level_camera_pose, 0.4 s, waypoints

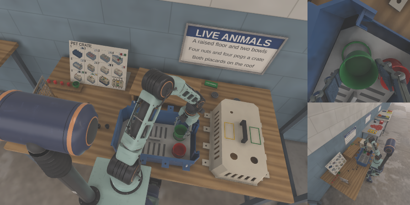R 220 1081 581, -12 99 -9, 58 0 -82, 74. Base. Camera 1192, 4 81 58, 100 -5 0
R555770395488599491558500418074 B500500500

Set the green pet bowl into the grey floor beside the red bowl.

R555771395488599492557500418072
